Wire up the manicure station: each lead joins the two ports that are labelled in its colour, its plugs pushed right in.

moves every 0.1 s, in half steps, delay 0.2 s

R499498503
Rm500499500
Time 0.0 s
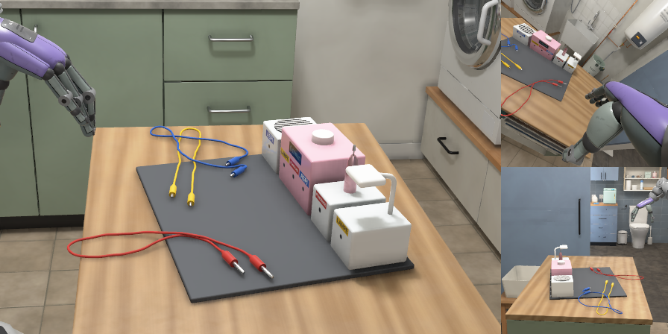C526 R438596468500600500600500509093t515490622i521603619m504605623r487605619l472601598e398554483

Ri498500500m500485501r500493502l500498501
Ri496500500m500461494r500464501l501481507
Ri495500500m501443477r501442485l504457503
Rm502449466r503440464l509440482
Rm502471471r504462462l509452467
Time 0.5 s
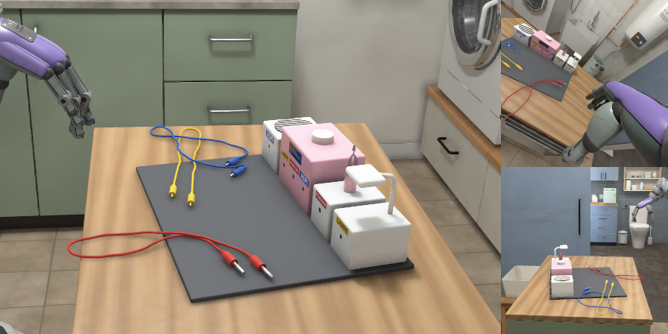C526 R438596468500600500600500509079t515490622i518603619m504566617r487570620l473581605e398554483

Rr503484472
Rm501497494r501498490l502495487
Rr500499495l502499498
Rl501499498 B504497500
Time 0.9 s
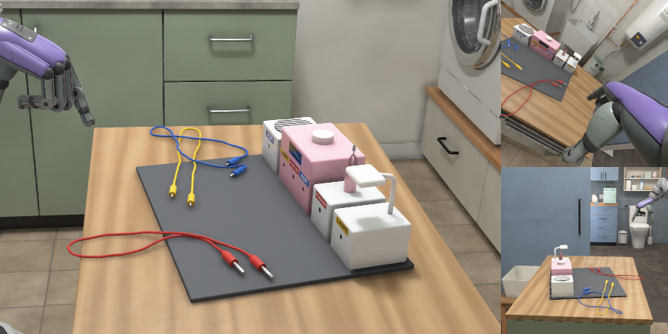C526 R438596468500600500600500509065t515490622i516603619m506537588r491532581l481533574e398554483

Rm500500499r500499497 B515489500
B527480500
Rl501500498 B534475501
Rl501500499 B534475501
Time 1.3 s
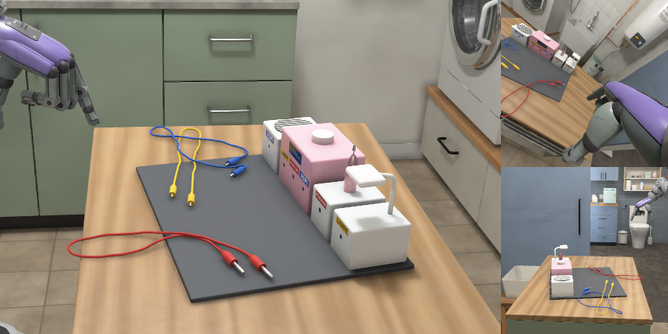C526 R443596465500600500600500509065t515490622i516603619m507536587r491532579l481532572e404554479

B524482500
B511492500
hold
R493494505
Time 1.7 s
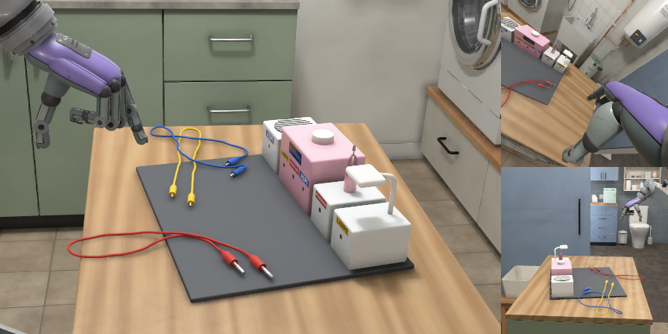C526 R456597458499600500600500509065t515490622i516603619m507536587r491532578l481532571e416554473

hold
hold
hold
hold
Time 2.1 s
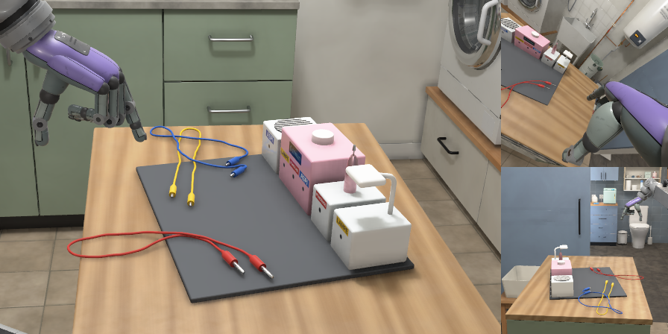C526 R455596458500600500600500509065t515490622i516603619m507536587r491532578l481532571e416554473

R499496503
R499488503e500490500
R501472502e500474500
R500456500e501460497
R499448503e500452500
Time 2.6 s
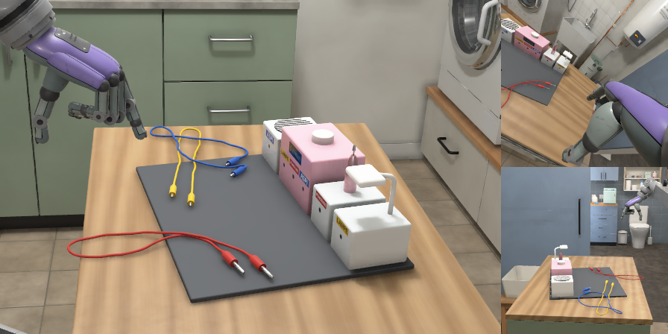C526 R455592458500600500600500509065t515490622i516603619m507536587r491532578l481532571e416551473

R499450503e500454500
R499466503e500466500
R501462502e502464499
R501456502e499456498
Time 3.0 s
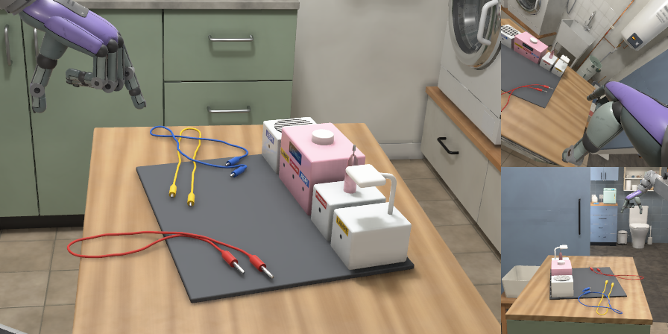C526 R455584458500600500600500509065t515490622i516603619m507536587r491532578l481532571e416542473

R499456503e500458500
R498468501e500468500
R498482501
hold
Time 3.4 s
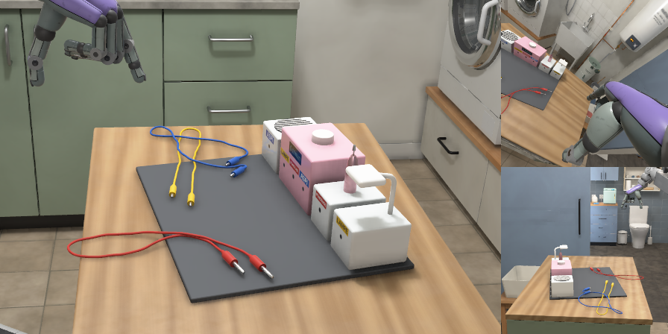C526 R455576458500600500600500509065t515490622i516603619m507536587r491532578l481532571e416534473

hold
hold
R501498502
Rt500502500i500499500
R502506510501508502500t500505500i499496501
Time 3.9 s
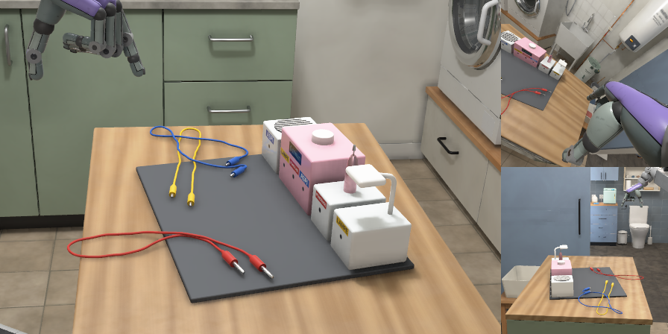C526 R455576458500600500600500509065t515490622i516603619m507536587r491532578l481532571e416533473

R503514520501518504500t500508500i499493502
R507528536500532506500t500510500i499491503
R511540550502546510500t500510499i500491501
R512548560504556511500t500510494i500492498
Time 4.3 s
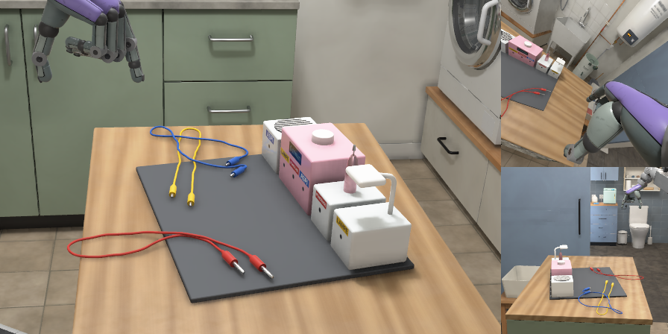C526 R456579462497600501600503497053t515498622i515596621m506536587r491532578l481532571e416536479

R512552564507560512500t500511487i500492492
R512554564506562510500t500509487i500491488
R514552563508562510500t501509490i501490487
R514554565507564506500t501509494i502490491
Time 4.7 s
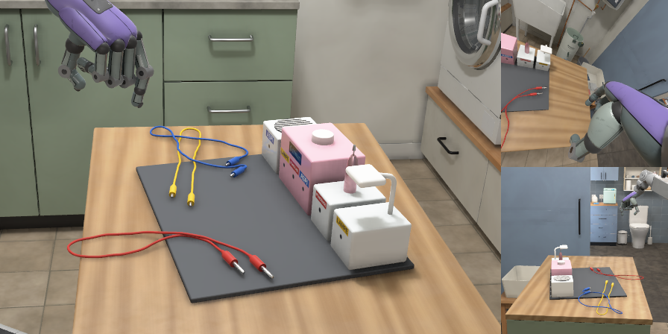C526 R459591476491599509586513451031t515513609i515583612m506536587r491532578l481532571e421544498

R515556567506564504500t502510496i502490496
R515554567504564500500t501510497i501491498
R514554565504564499500t501509499
R514554565501564497500t500503500i500495500
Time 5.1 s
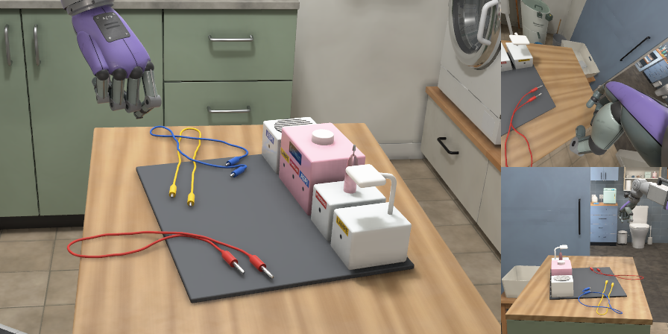C526 R462603490495598518555517418013t517525604i517571605m507536587r491532578l481532571e427554516

R515556567501564497500t500501500i500495500
R515556567500566496500
R514556565500564496500t500502500i500498500
R514556565501564497500t500500499i500498499
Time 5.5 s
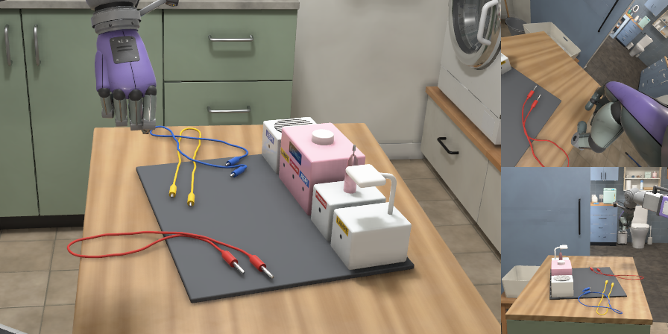C526 R465614502505598518518517403008t517528604i518566605m507536587r491532578l481532571e433564534

R515556567501564497500t500504498i501494497m500499497r500499497l501500498
R515556567501566497500t500501500i500500499m499500500r500499500l501500500
R514556565499564496500i499502501m500500501
R517556566499564496500i499503502r500500501
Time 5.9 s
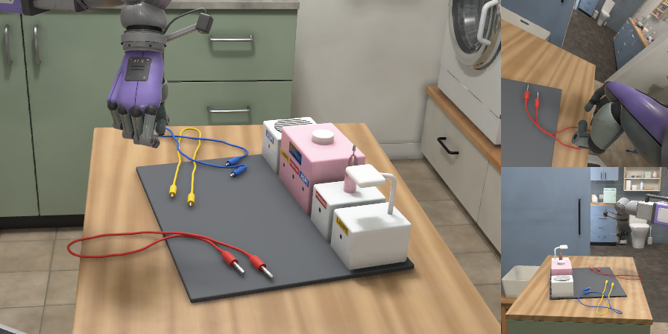C526 R469626516515598513473517405003t517530603i518562603m506536585r491531577l482532570e442574548

R517554566499564498500
R516556564499566498500
R516556564499564498500
R516556564499564498500
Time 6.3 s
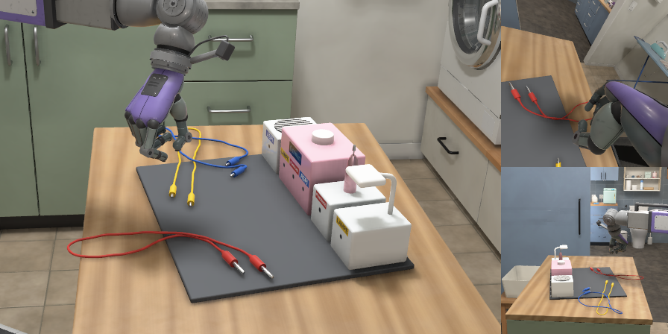C526 R472638530521598502433516428006t517530604i518565605m507536587r491531578l482532571e454584559

R516556564500564500500
R518556564500564500500
R517556562500564500500
R515556554499556503500
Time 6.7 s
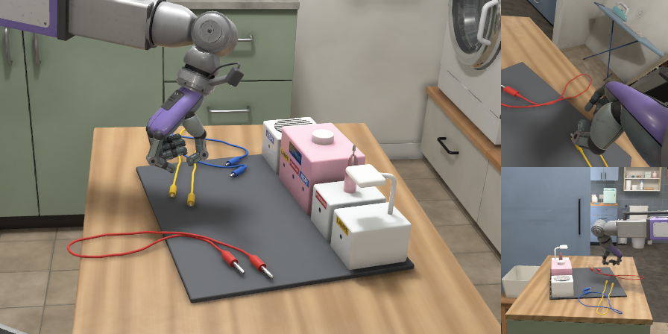C526 R476650543521597490408516465006t517530604i518565605m507536587r491531578l482532571e466595567

R513552544500546504500
R508540527501528504500
R502526512501514504500
R500512504
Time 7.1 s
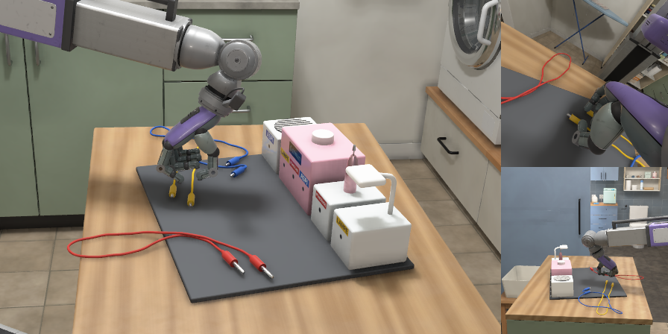C526 R478661552514597482401513496006t517530604i518565605m507536587r491531578l482532571e474605570

hold
hold
hold
hold
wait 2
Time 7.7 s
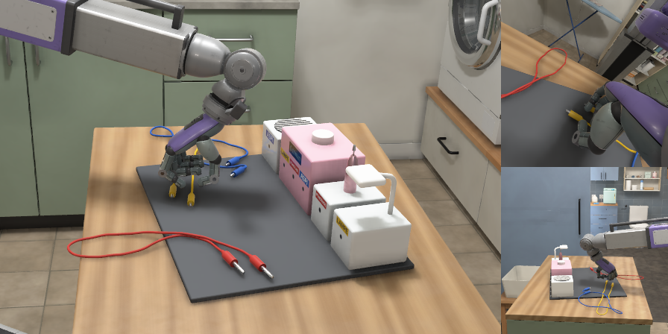C526 R479662552513598483401512498006t517530604i518565605m507536587r491531578l482532571e475606570

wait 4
R497508497501500504500
R497520497500500506500
R497526497501500508500
R497524497500500506500
R499514496500500504500
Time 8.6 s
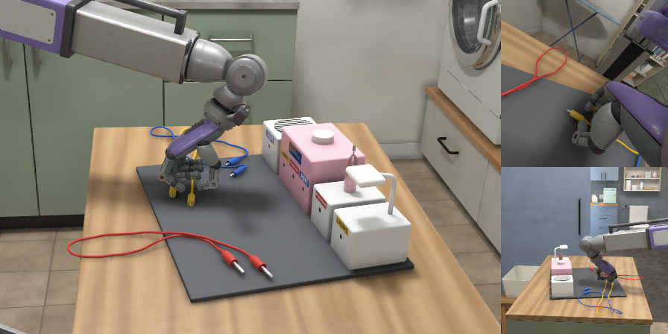C526 R478666552509598483400509498006t517530604i518565605m507536587r491531578l482532571e477610569

hold
hold
hold
R498502501
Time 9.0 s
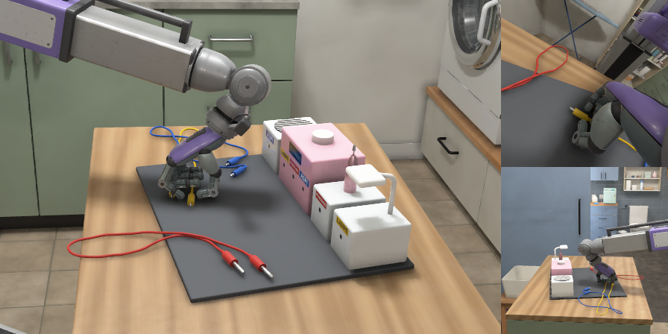C526 R478668552507598483400507498006t517530604i518565605m507536587r491531578l482532571e478612569

R498506501
R498508501
R500498500i500501500
hold
hold
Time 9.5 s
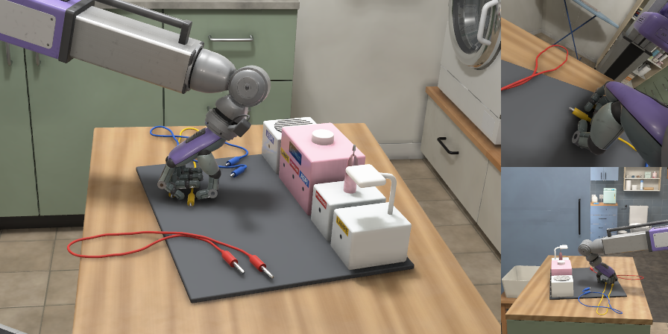C526 R478669552507598483400506498005t517530604i518564604m507536587r491531578l482532571e478613569

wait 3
R499500498
R499502498
hold
hold
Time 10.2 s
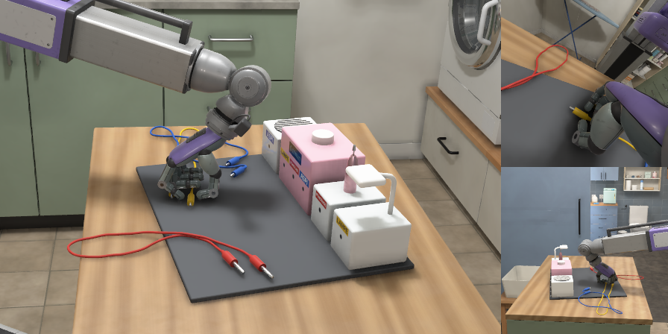C526 R478669552507598483400507498006t517530604i518565605m507536587r491531578l482532571e478613569

Rt500502500i500499500
Rt500505500i500496500
hold
Ri500496500
Rt500502500i500496499
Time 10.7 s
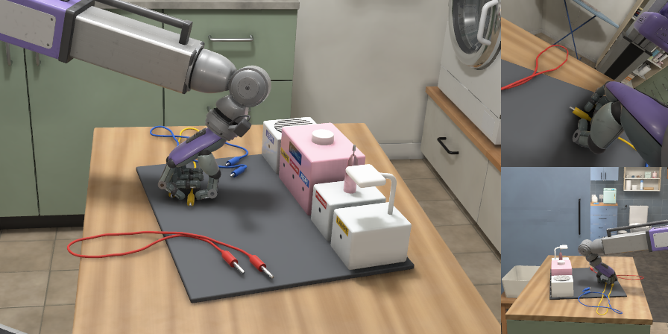C526 R478669552507598483400506498000t517534604i518562604m507536587r491531578l482532571e478613569

Ri501495499
Rt500502500i501495499
Rt500500499i500499499
Rt501505496i501496497m500499497r500499497l501500498
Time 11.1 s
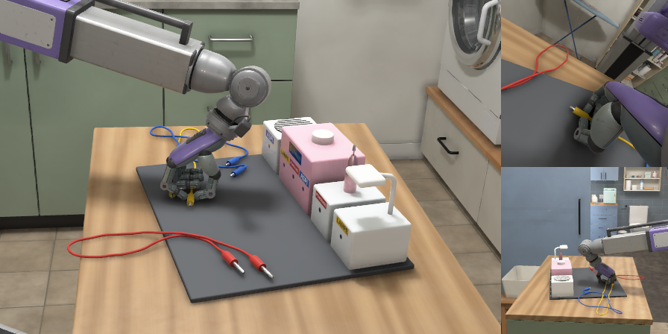C526 R478669552507598483400506498000t517535605i519558604m507536587r491531578l482532571e478613569

Rt502510493i502492494m500498496r500499496l502499496
Rt502511494i502490494m500498496r500499496
R497496499499500496500t501511494i502489494m500498496r500499496l502499496
R497490499500500494500m500498496r500499496l501499496
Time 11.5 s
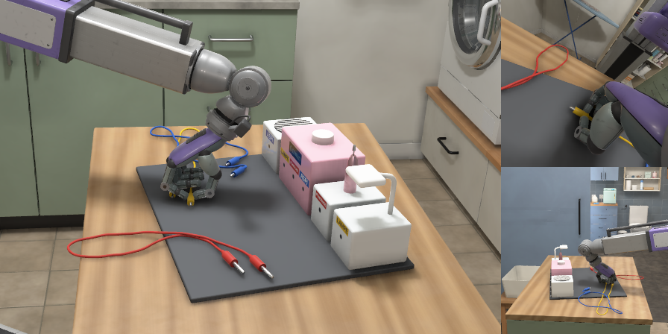C526 R478669552507598483400506498000t518537603i520557602m507534583r492530575l483531567e478613569

R498476501500500489500t501512494m500499496r500499496l501499496
R500464500501496485500t501512493m500499496r500499496l501500496
R503460501502486482500m500499496r500499496l501500497
R507462506501474485500m500499496r500499496l501500497
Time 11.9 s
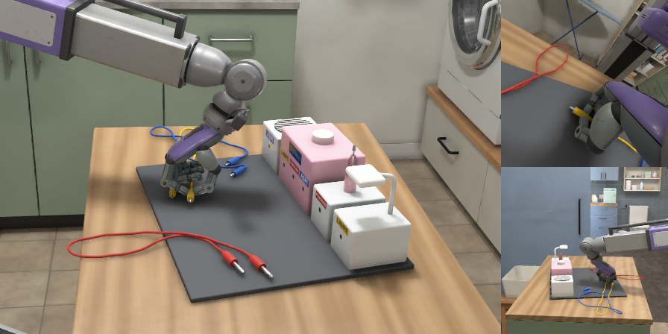C526 R478665552514598483401514497000t518537604i519557603m507533579r492529571l483530562e474608570

R514472509501458491500m500499496r500499496
R520482512501446497500
R521490511500440500500m500500497r500500496l500501499
R520492514498438501500
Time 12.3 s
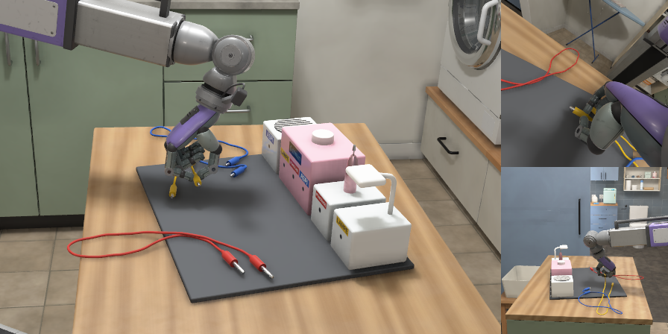C526 R482659554524596490407521471000t518537604i519557603m507532574r492528567l484530559e470602575

R520496514498438501500
R521498511500436500500i502490494m500501498r500501498l500501500
R521498511500436500500
R522498513497438499500
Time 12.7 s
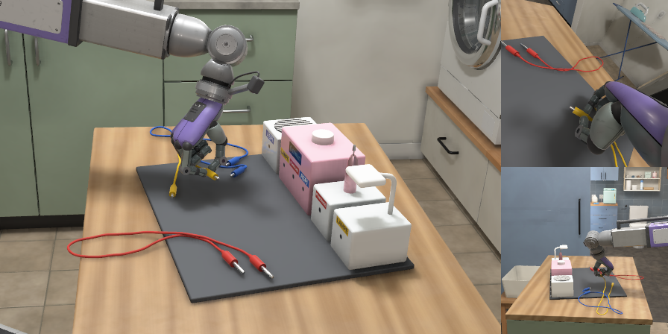C526 R486658557526597501429520432000t518537604i519557603m507532572r492528565l483531557e466601581

R522498513497438499500
R521500511499438498500
R521500511500438500500
R521500511500438500500
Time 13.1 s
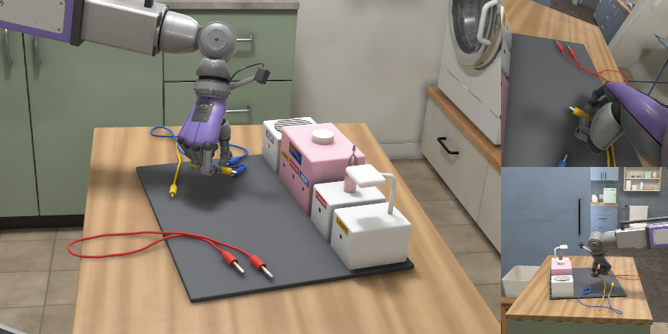C526 R491658560522597511466519408000t518537604i520557603m507533570r492529565l483531557e461601584

R523498510499438498500
R523500510499440498500
R526502511499446498500
R525506510499458498500
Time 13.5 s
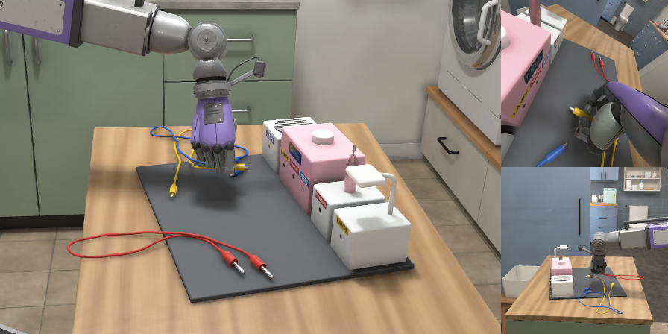C526 R496658563515597519509518402000t518537604i520557603m507533570r492529565l483531557e458601583

R523506508501474497500
R516506507501488497500
R508502503
hold
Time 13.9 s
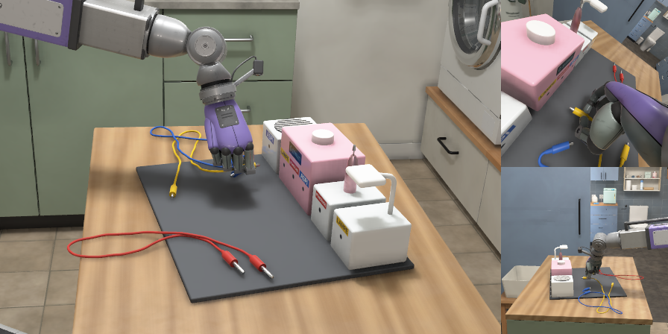C526 R501660565511597522530518406000t518537604i520557603m507533570r492529565l483531557e459602582

R499498498
hold
hold
Rt502512492i501490495m500500499r500500498
hold
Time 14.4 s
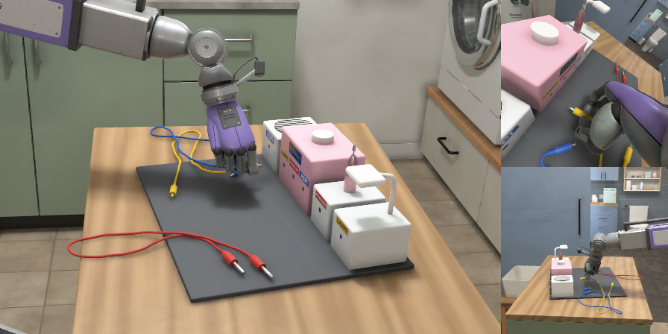C526 R501660565512597522530518406000t518537604i520557603m507533570r492529565l483531557e459603582

hold
hold
hold
hold
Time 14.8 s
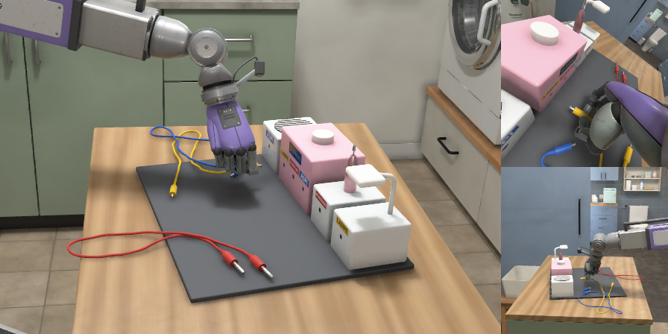C526 R501660565512597522530518406000t518537604i520557604m507533570r492529564l483531557e459603582

hold
R507498502
R519498505
R533500509
R542500509
R538498509
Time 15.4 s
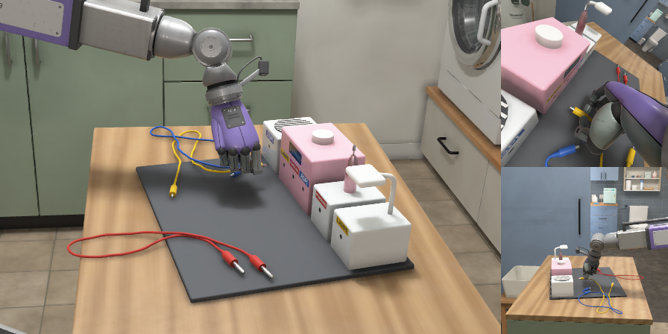C526 R505660566512597522530518406000t518537604i520557604m507533570r492529564l483531557e463603583

R529498508
R517498504
R507498502
R503498501
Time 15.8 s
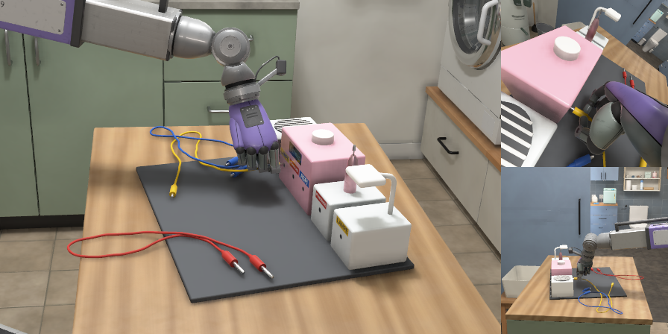C526 R512660567511597522530518406000t518537604i520557604m507533570r492529564l483531557e469603584

hold
hold
Rt503515489i502488492
R508498503500504500500t504519486i503484489
R510498505503508501500t503519485i503484488
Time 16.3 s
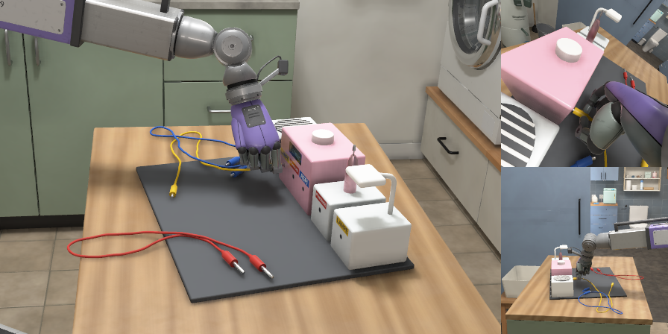C526 R512660567512597522530518406000t518537604i519557604m507533570r492529564l483531557e469603584

R510498503515506505500t504521484i504483488
R506500500529502508500
R508500499537500512500
R508500499537500513500i504484489
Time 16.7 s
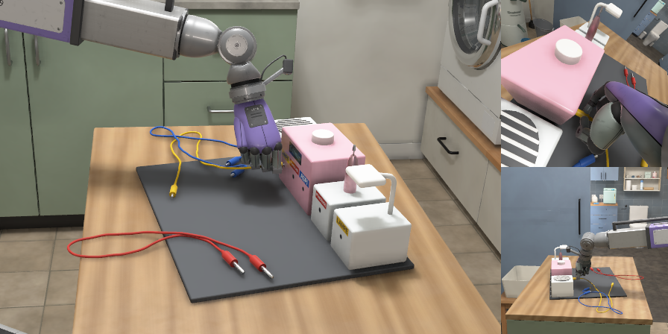C526 R513660568510595531526528407000t517538604i519556603m507533570r492529564l483531557e473602580

R506498500537500512500
R506500500534498510500
R507500502510498503500
R508498503481500495500
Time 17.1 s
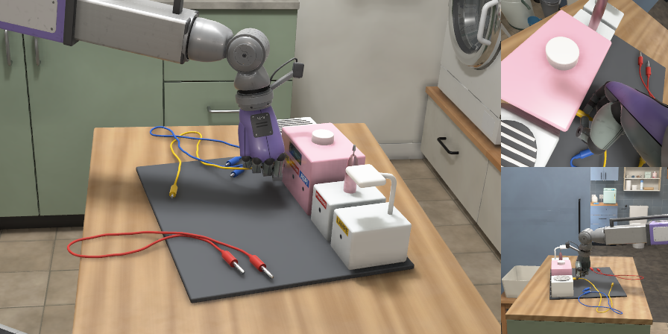C526 R513659569502584554523552418000t516538604i519556603m507533570r492529564l483531557e477600569

R507498506466500490500
R507498506463500488500
R504500505463500488500
R504498505463500487500
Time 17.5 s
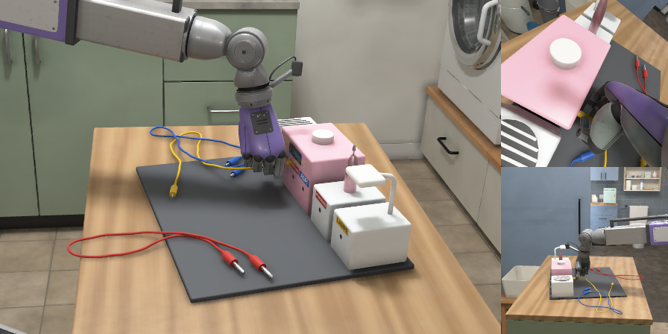C526 R513660568507592538525535410000t516538604i519556603m507533570r492529564l483531557e475601577

R506498504461500487500
R506500504466500490500
R505500502492500497500
R507500502517500504500
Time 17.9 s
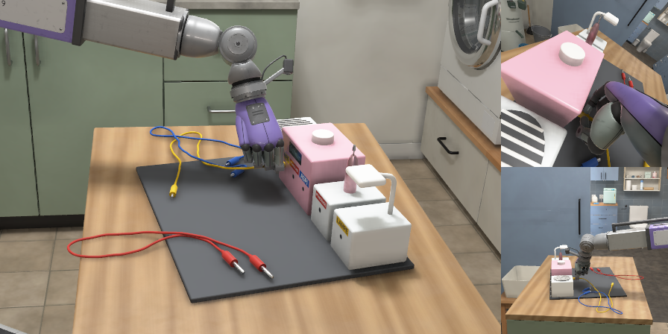C526 R514660568515598513527509404000t516538604i519556603m507533570r492529564l483531557e471604589

R508498499519498505500
hold
hold
R500498500t505517488i503487492
